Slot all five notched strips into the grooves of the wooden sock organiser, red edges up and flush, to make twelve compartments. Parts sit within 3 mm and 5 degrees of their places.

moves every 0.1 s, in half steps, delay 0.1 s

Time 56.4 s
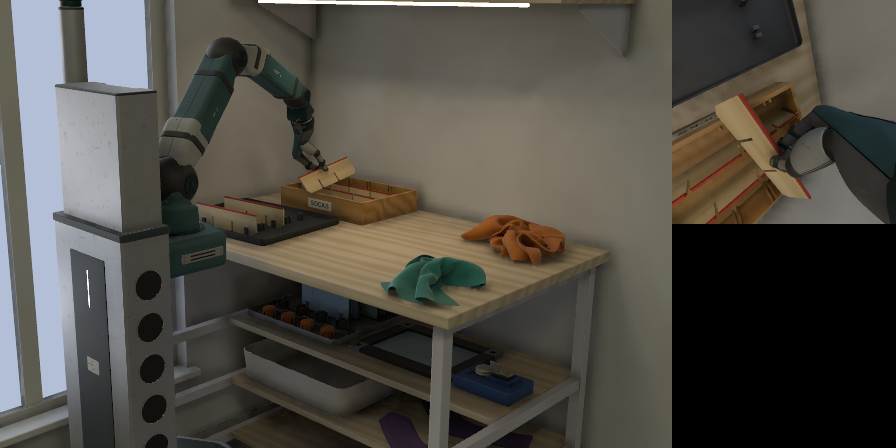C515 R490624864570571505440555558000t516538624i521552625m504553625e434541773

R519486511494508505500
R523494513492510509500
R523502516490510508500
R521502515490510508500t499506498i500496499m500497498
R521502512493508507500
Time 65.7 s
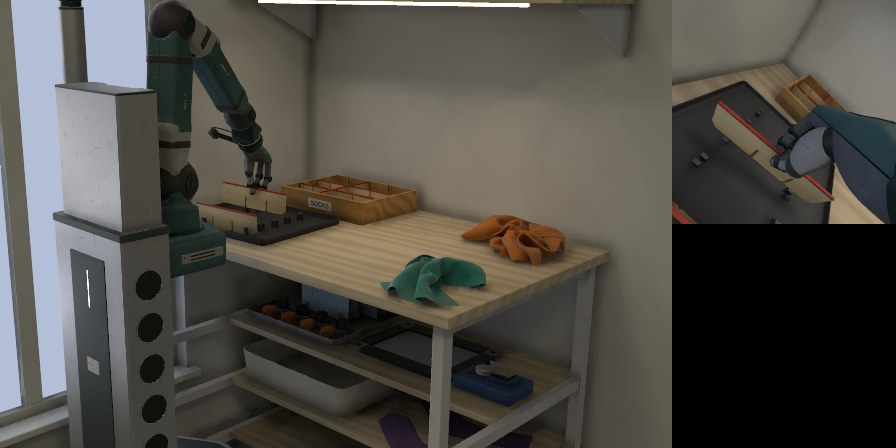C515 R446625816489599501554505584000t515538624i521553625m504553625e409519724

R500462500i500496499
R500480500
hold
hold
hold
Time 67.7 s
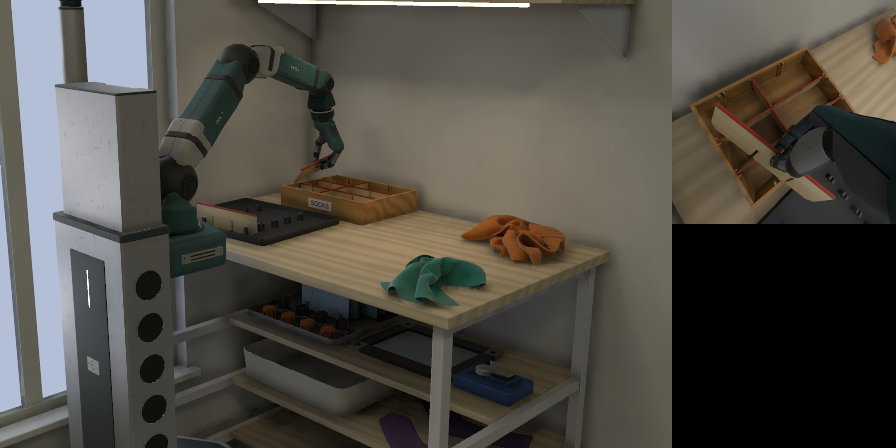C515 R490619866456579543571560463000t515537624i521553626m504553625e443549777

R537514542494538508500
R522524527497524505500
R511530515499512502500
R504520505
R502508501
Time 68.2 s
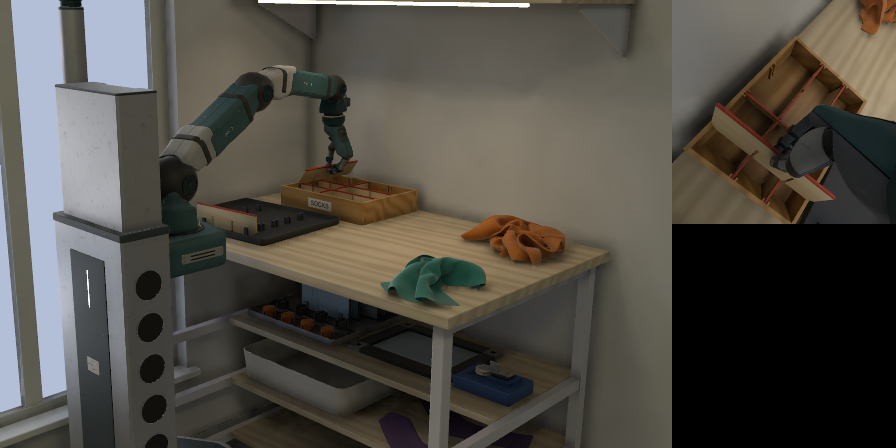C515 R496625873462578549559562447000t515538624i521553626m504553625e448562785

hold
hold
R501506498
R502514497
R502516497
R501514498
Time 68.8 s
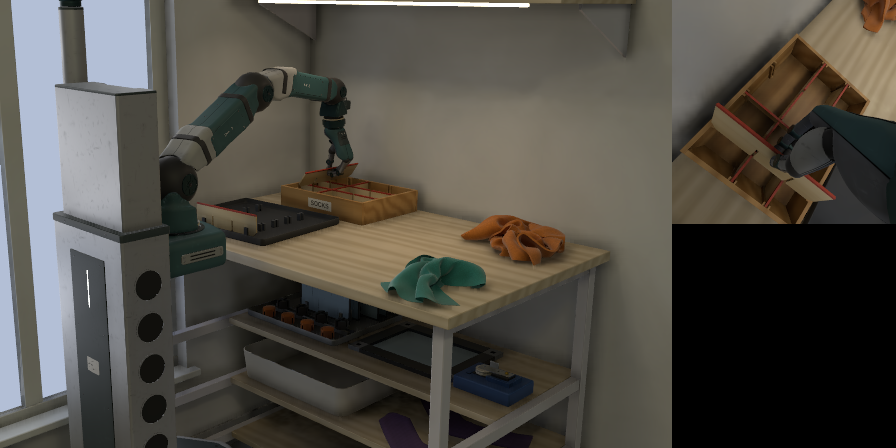C515 R496626872462578549559562448000t515537624i521553626m504553625e448562785

R500512500
R500510500
R500506500
hold
hold
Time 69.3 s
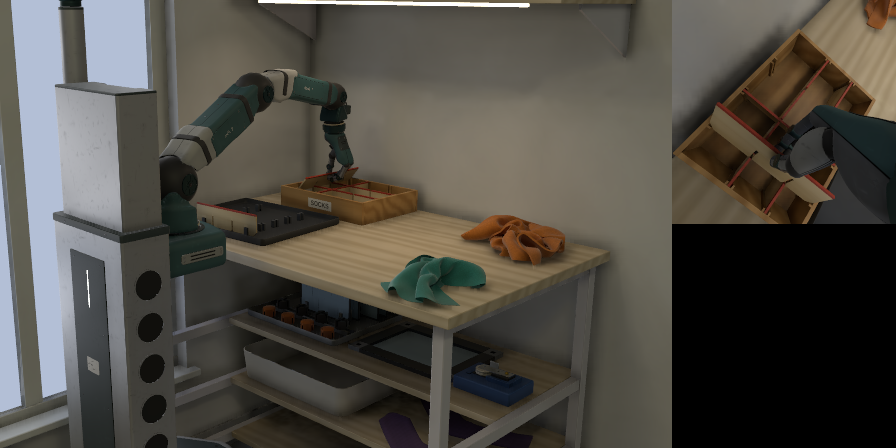C515 R496629872462578549559562448000t515538624i521553626m504553625e448562785

R498498503t500503499i500498499m500499500
R494496505t501500500i500500501m500499500
R489496509t500498500i500502500m500502500
R488498511i500502500
R487500513i500501499
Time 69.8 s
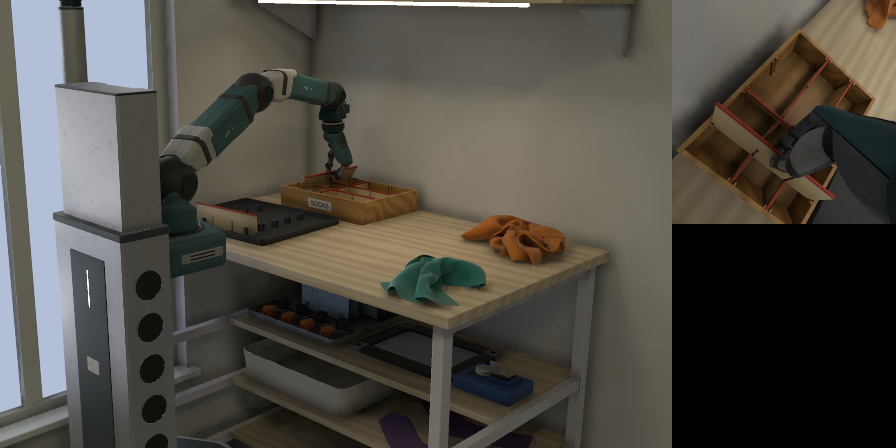C515 R495628873462578549559562448003t516536624i521555627m504554625e448562785

R488502511i500502499
R488504511500500500500i500504499
R490506510i500505499
R494506505i500505498
Rt500503499
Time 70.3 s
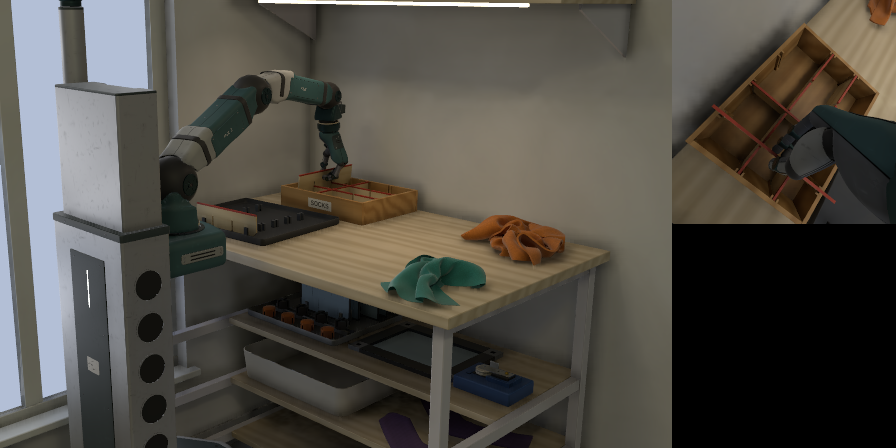C515 R492629876462578549559562448008t515533625i521556626m504556625e447564787

R499500502i501500500
Rt500504499i500501500m500499500
Rt500504499i500499500
R500502500
R499508502
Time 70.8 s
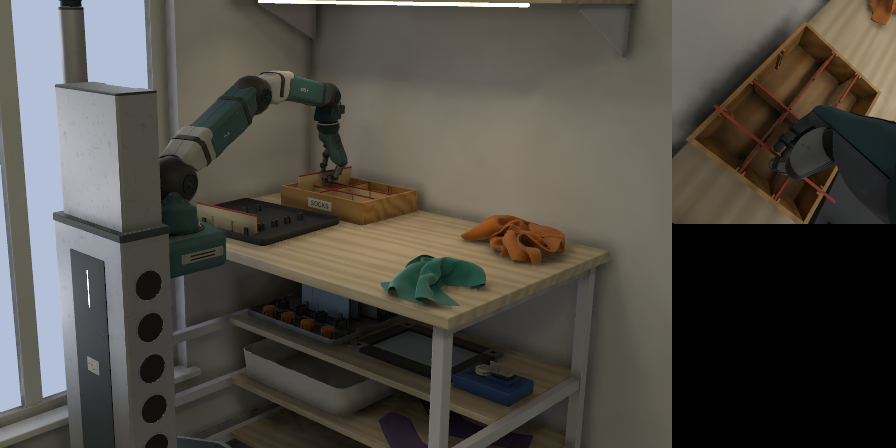C515 R492629876462578549559562448008t515535624i521558625m504558626e447564787

R499518502
R499526502
R500532500
R500534500
R500532500t500504499m500499499
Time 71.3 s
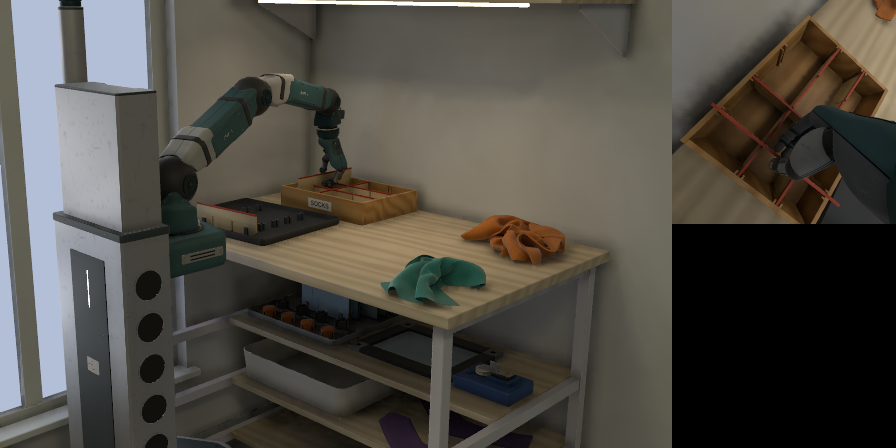C515 R492634876462578549559562448010t515533625i521557625m504557626e447565787

R501524498t500504499m500499500
R501514498t500503499i500501500m500501500
Rt500502499i500504500m500503500
R501508498t500501499i500506500m500506500
Ri500506500m500508500
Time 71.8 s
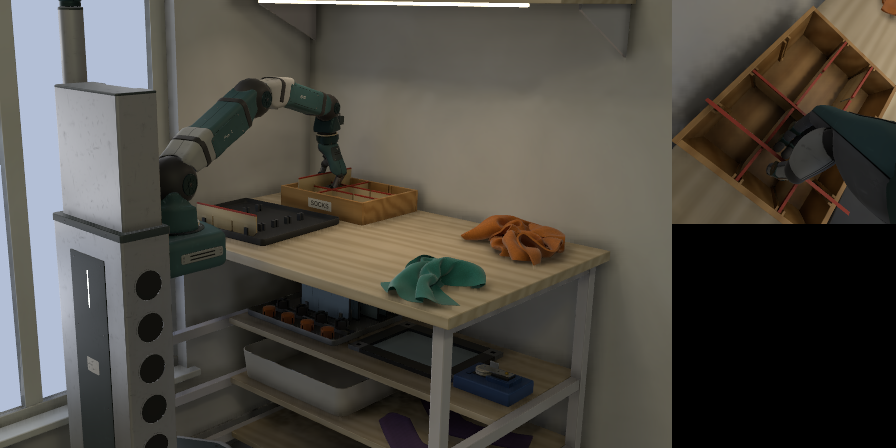C515 R492637877462578549559562448018t514526625i521558625m504559626e447566788

Rt501502499m500505500
Rt501504499
Ri500501501
Rt500505500
hold
Rt500506500
Rt500506499
R501500498t500507499
R500490500
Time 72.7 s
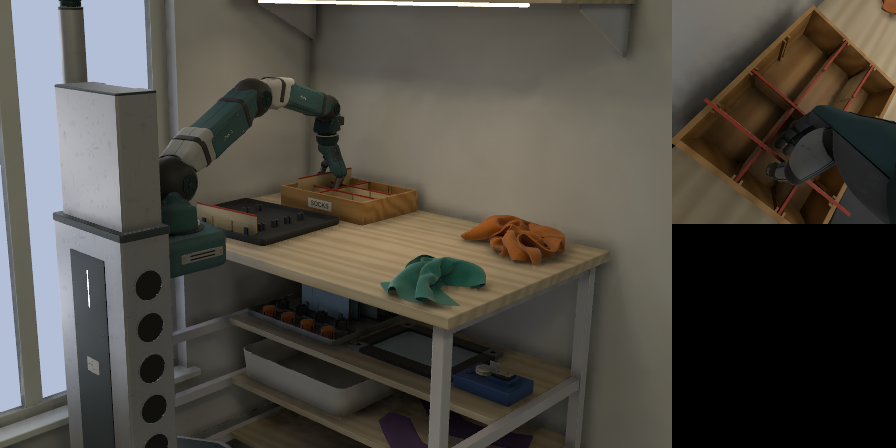C515 R492638877462578549559562448025t515526625i521565626m504565625e447566788

R499478502t500506499
R499466502t500505499
R500458500
R500460500t500499500
R500466500t500497501
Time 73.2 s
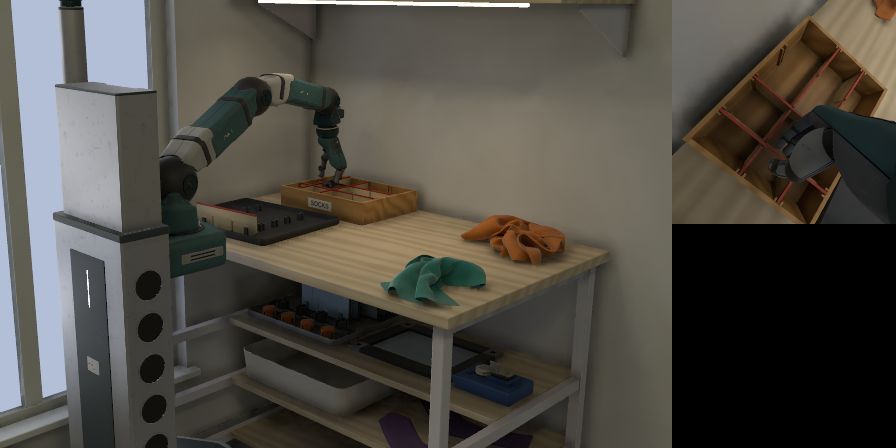C515 R492631877462578549559562448018t515532624i521565626m504565625e447564787

R500480500t500496501
hold
R500500500
hold
R498498499500498500500t500502500i500498500m500499500
R496486495498490499500m500498500
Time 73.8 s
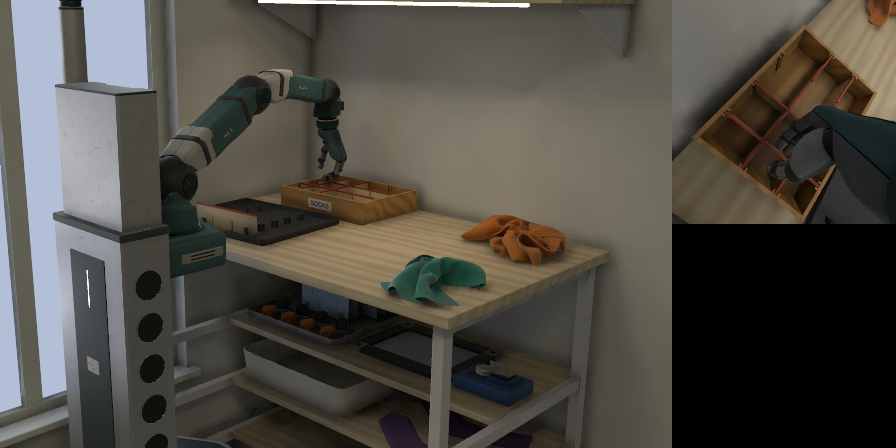C515 R492627877462578549559562448022t515529625i521565626m504565625e446564787

R491474489497478501500
R483476479493458500500
R478486473490440500500
R473496469489432502500
R471500468491430503500
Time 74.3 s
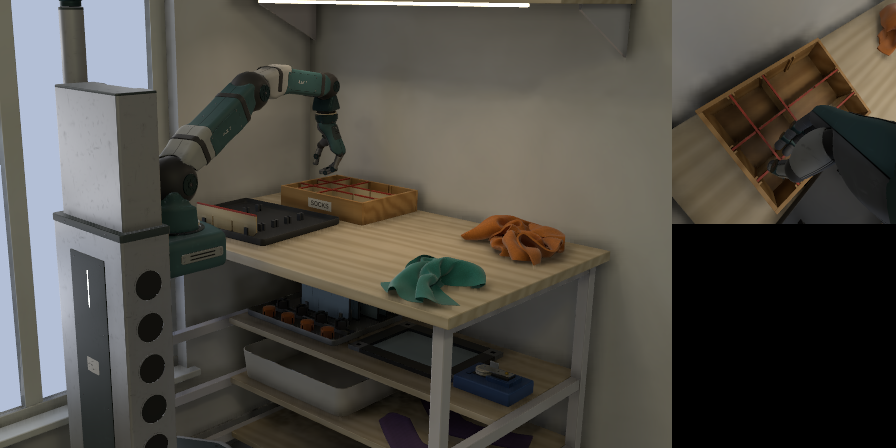C515 R487622871448580529574560468018t515531625i521563626m504563625e446561785

R468502468489428505500
R468502468491428506500
R468504468490428508500
R467502467492430509500
R467504467493430510500
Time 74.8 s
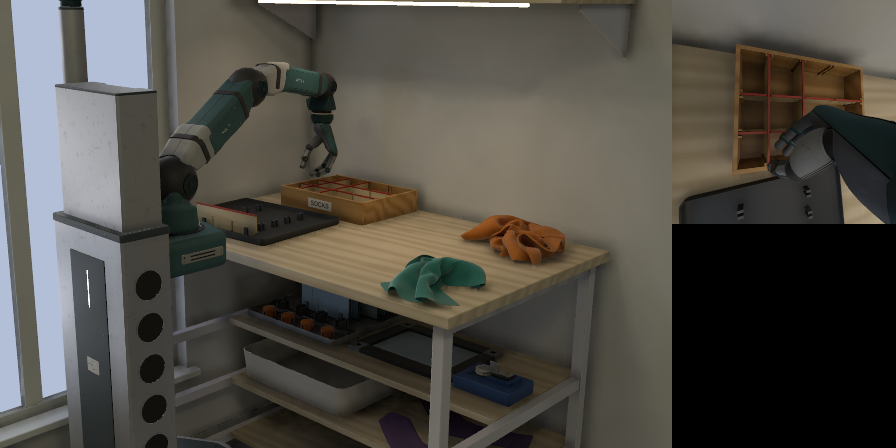C515 R479623862439578489578562509018t515531625i521563626m504563625e444559785

R467502467493428510500
R465502466495428511500
R465502466494430513500
R463504465494430513500
R463504465495430514500
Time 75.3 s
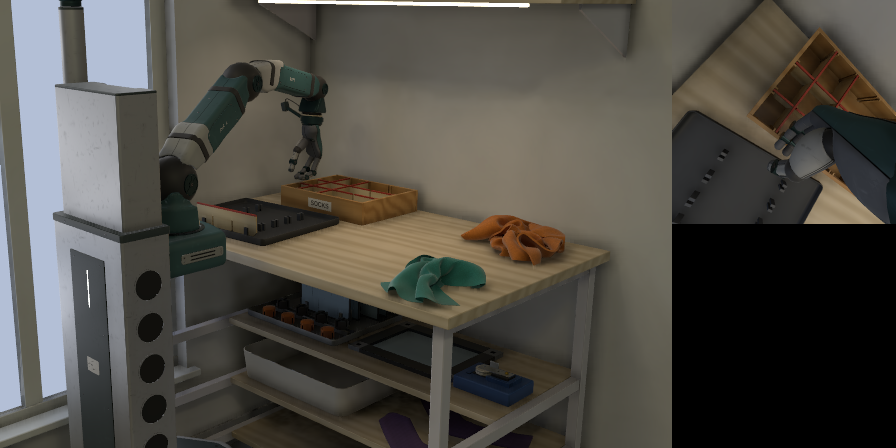C515 R470624852453571448552570549018t515531625i521563626m504563625e441556784

R463502462494430515500
R463502462496430517500
R462504464496430517500
R463502462496432519500
R462502460496432519500
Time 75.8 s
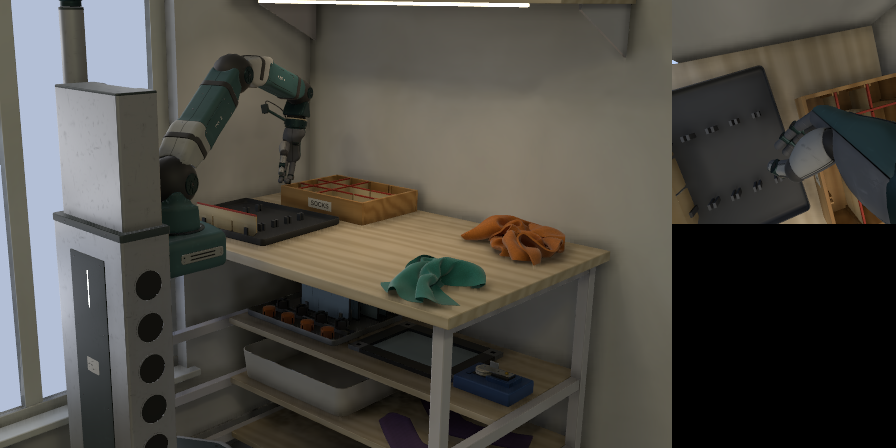C515 R461624841489564424498576565018t515531625i521563626m504563625e434549782

R462502460496432519500
R462502460495430521500
R465502459496432524500
R465500456496432524500
R465500456497434525500
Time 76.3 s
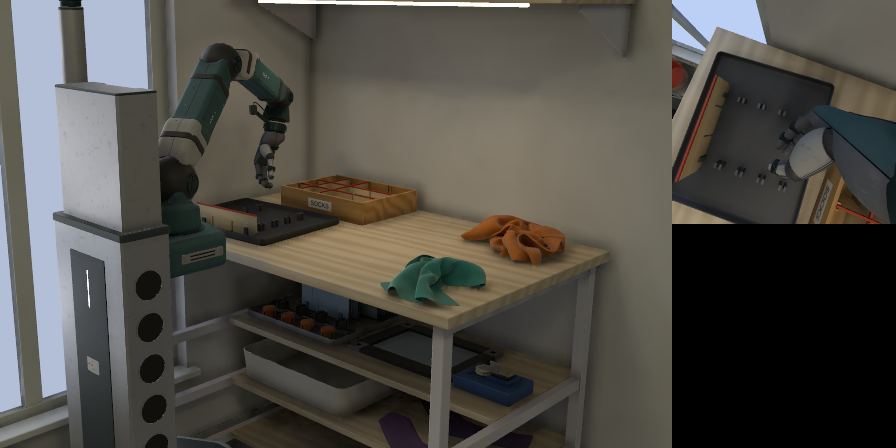C515 R453625831522563426452573548018t515531625i521563626m504563625e429544778

R465500456497434525500
R466500457496434527500
R466500455495434528500
R468500454495434528500
R468500454497436529500
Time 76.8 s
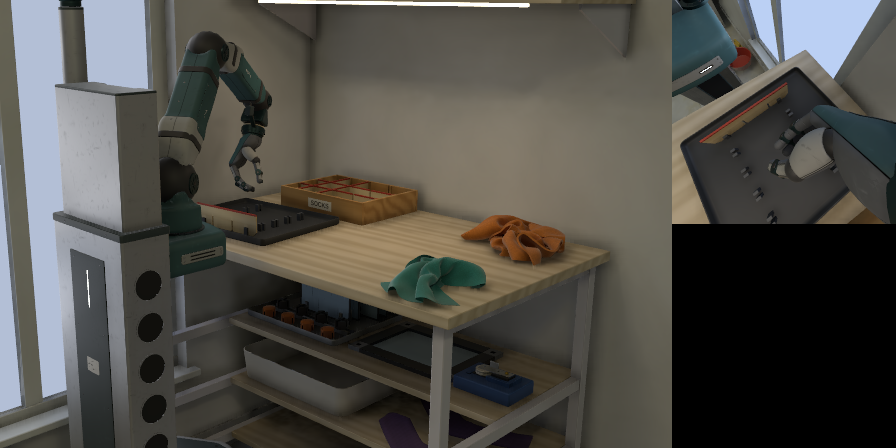C515 R443625819548571449417556500018t515531625i521563626m504563625e421535770

R470500455496436531500
R470500455496436531500
R472500456495438533500
R473498455495438535500
R472498456495440535500
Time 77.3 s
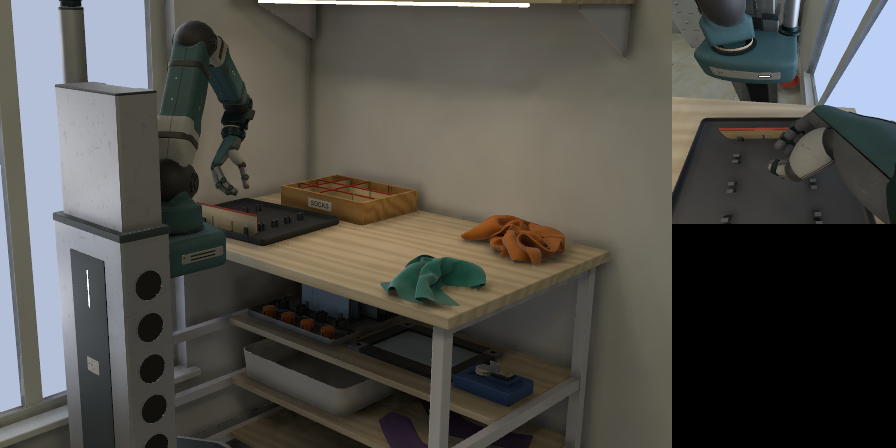C515 R435626809549583474418534454018t515531625i521563626m504563625e417531764

R475500459495444533500
R479500464496450531500
R483500471496460527500
R487500477497468522500
R492500487497482512500
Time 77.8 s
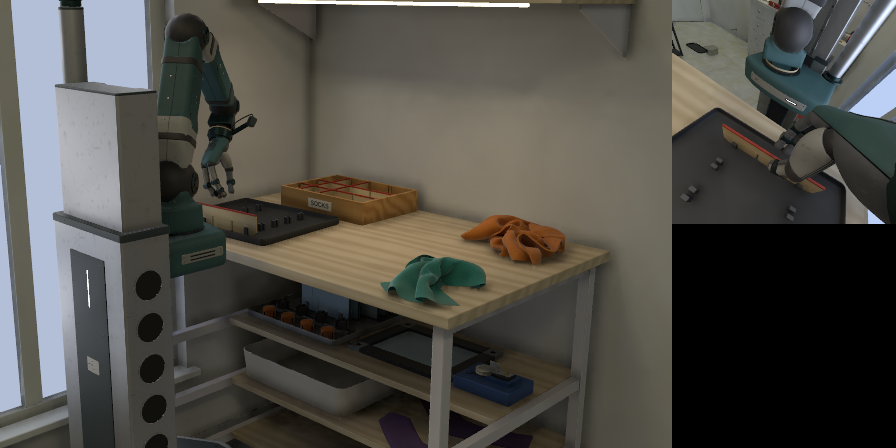C515 R428626800532594491443511418018t515531625i521563626m504563625e413527757

hold
R500500500
R501500498500500500500
hold
hold
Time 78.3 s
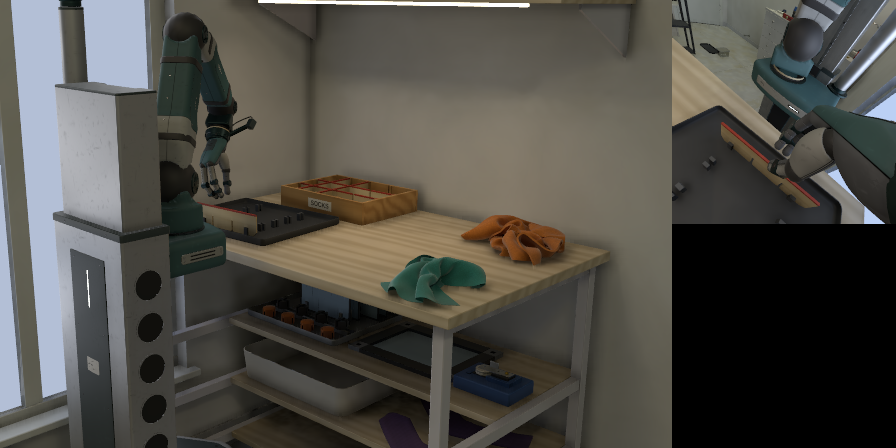C515 R427626798527596492450507414018t515531625i521563626m504563625e413526756

R503516499
R506532499500502500500
R506542499
R504542498t500505500i500494500m500495500
R501538498
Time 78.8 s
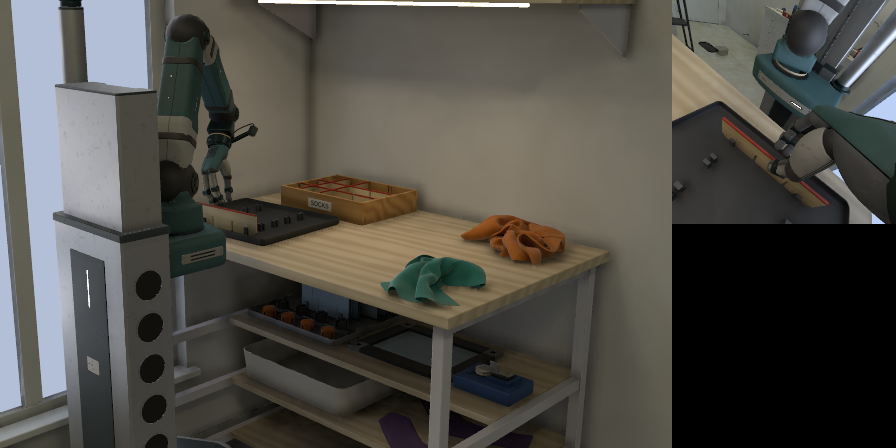C515 R427633798527596492449507414018t515531625i521563626m504563625e414528760

R500530500t500505500i500493500m500494500
R500516500t500505500i500493500m500494500
Rt500505500i500493500m500494500
R501500498t500505500i500495500m500494500
Rt500502499i500495498m500499499
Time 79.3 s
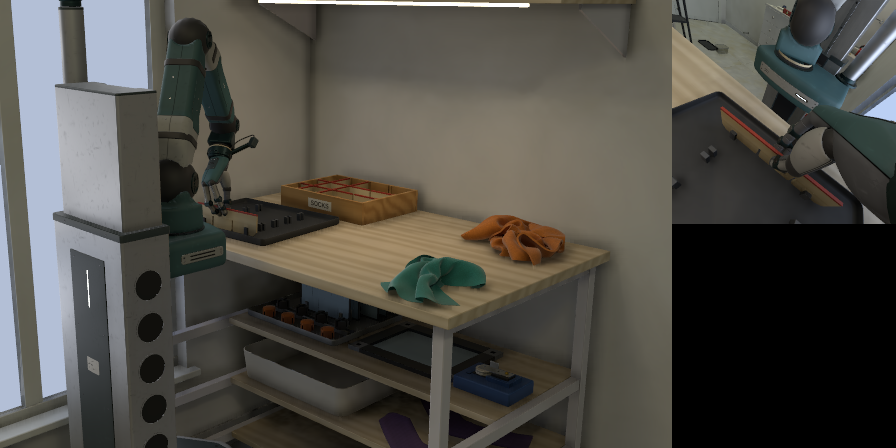C515 R427638798527596492449507414002t515537625i521555627m504554626e414529762

Rt500506497i499493497m501499498
Rt501511495i499492496m501499498
Rt501515495i499492497m500497499
Ri499494497
R500498500t501513496m500499500
R500484500t501511497i500495498m500501500
